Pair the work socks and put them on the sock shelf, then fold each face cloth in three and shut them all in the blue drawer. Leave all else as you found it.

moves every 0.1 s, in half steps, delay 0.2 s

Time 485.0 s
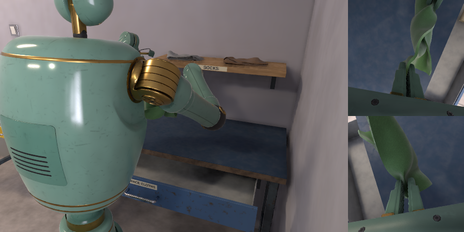C521 R496609549454583532550494586009e535587465 L463585565523596515474521406003e392571535

R485520508500488514500 L506470499510506518500e512438512
R485518506500490512530 L506470499508506517500e513436508
R490512503499494508500 L502478500506502513500e512454504
R496506499501498504500 L500486500505500509500
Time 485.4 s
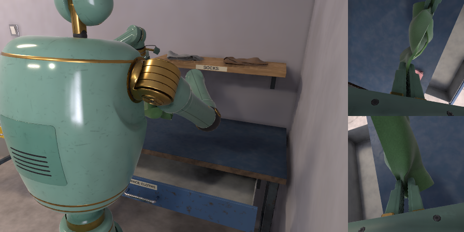C521 R493614551443578527543499590010e531589466 L464579565510597521467523408003e395558538

R498502500503500505500 L498492498503498508500
R500502500 L498492498503498508500
R500502500501500504500 L500492498503498507500e504472501
R500502500501500504500 L500492500503498507500e504470501
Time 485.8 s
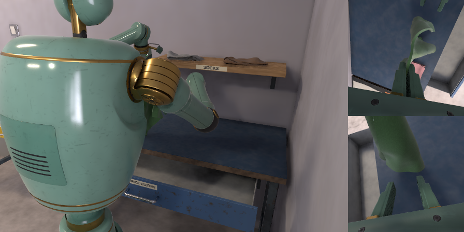C521 R492615552440575527541500591039e530590467 L464576565503597524466523409003e397550538

R500500498501500504500 L498490500503498508500
R503500496503500505500 L498492498503498508500
R513500492505500507500
R524500485505500511500 L500496498
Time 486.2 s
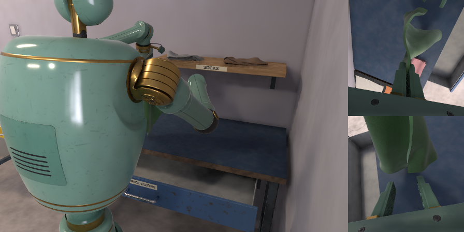C521 R492616552437572528541500591039e529591466 L464574565496596526466523409003e399545538

R533498483506500513500
R533498483506500513500
R531496482506500513500
R531496482506500513500
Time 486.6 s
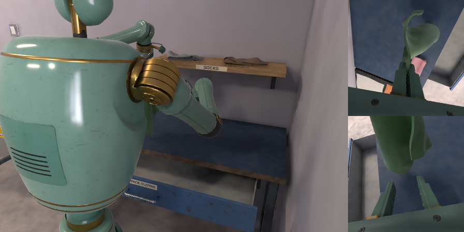C521 R498616549431566531541500591039e532593462 L464574565495596526466523409003e399543538

R531496484506500513500
R531496484506500515500
R531496482506500515500
R531496482504500513500
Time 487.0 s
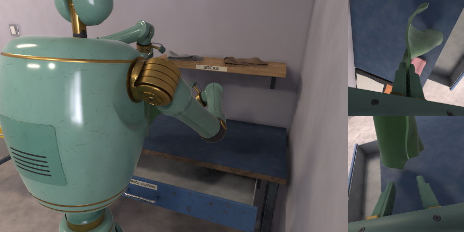C521 R505615545425557534541500591039e535595457 L464574565495596526466523409003e399543538

R518498488503500507500
R505498497
hold
hold
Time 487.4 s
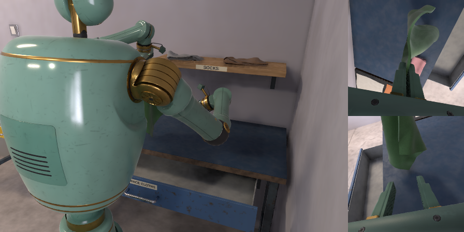C521 R510615543421550536541500591039e537596453 L464574565495596526466523409003e399543538

hold
hold
hold
hold
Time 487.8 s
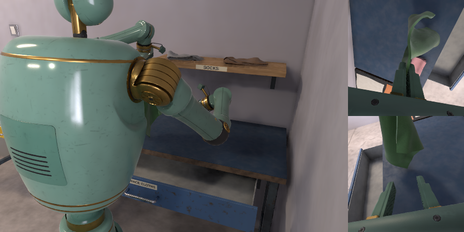C521 R510615543421550536541500591039e537596453 L464574565495596526466523409003e399543538

hold
hold
hold
hold
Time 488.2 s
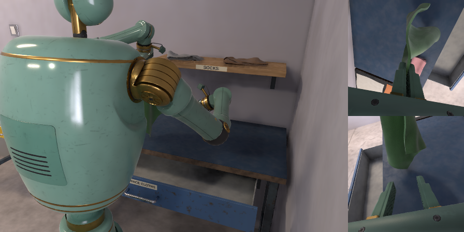C521 R510615543421550536541500591039e537596453 L464574565495596526466523409003e399543538

hold
hold
hold
hold
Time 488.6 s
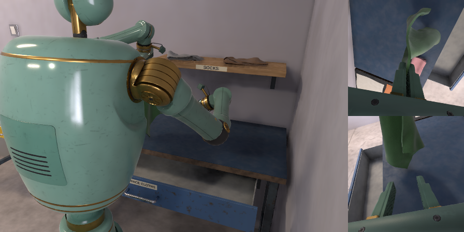C521 R510615543421550536541500591039e537596453 L464574565495596526466523409003e399543538

hold
hold
hold
hold
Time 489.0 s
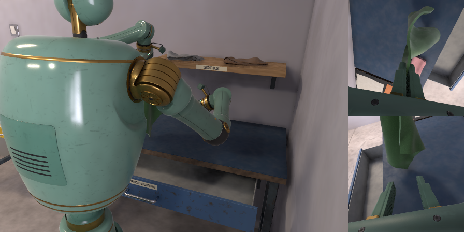C521 R510615543421550536541500591039e537596453 L464574565495596526466523409003e399543538

hold
hold
hold
hold
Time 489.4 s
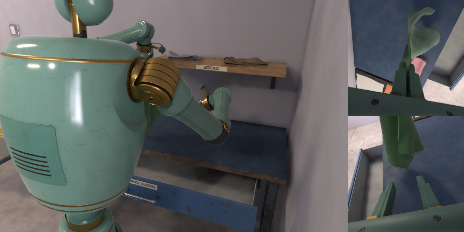C521 R510615543421550536541500591039e537596453 L464574565495596526466523409003e399543538

hold
hold
hold
hold
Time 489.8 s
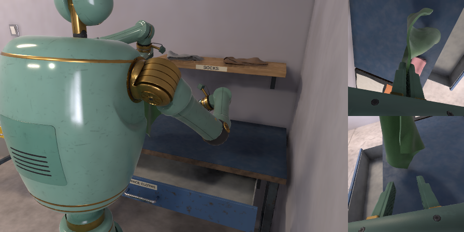C521 R510615543421550536541500591039e537596453 L464574565495596526466523409003e399543538

hold
hold
hold
hold
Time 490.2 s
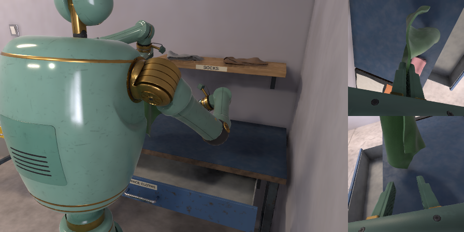C521 R510615543421550536541500591039e537596453 L464574565495596526466523409003e399543538

hold
hold
hold
hold
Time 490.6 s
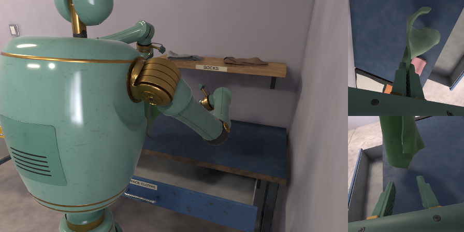C521 R510615543421550536541500591039e537596453 L464574565495596526466523409003e399543538

hold
hold
hold
hold
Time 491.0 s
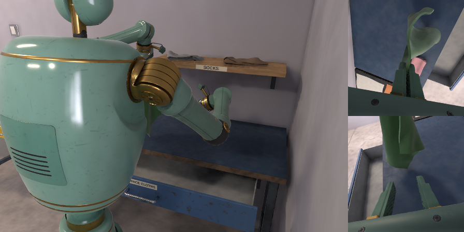C521 R510615543421550536541500591039e537596453 L464574565495596526466523409003e399543538

hold
hold
hold
hold
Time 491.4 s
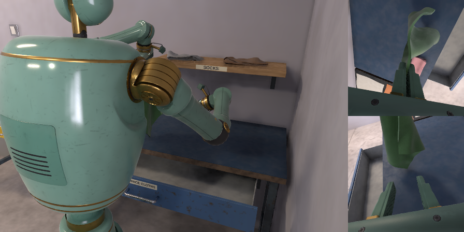C521 R510615543421550536541500591039e537596453 L464574565495596526466523409003e399543538

hold
hold
hold
hold
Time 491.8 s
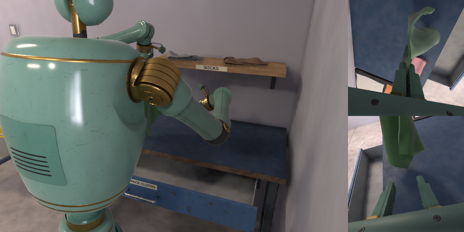C521 R510615543421550536541500591039e537596453 L464574565495596526466523409003e399543538

hold
hold
hold
hold
